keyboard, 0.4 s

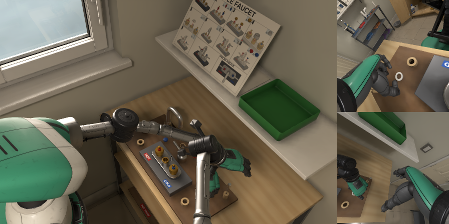R 200 909 597, 0 100 0, 95 0 31, 96, tips 15 -12 123, 21 106 124, 4 106 125, -13 107 122, -28 104 102. L 155 1191 674, -1 100 1, -4 -1 100, 25, tips 16 -19 106, 17 -74 108, 6 -44 74, -10 -40 66, -21 -39 59. Base. Camera 1237, 1 73 69, 100 -2 0

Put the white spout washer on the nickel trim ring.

L> f10 j1
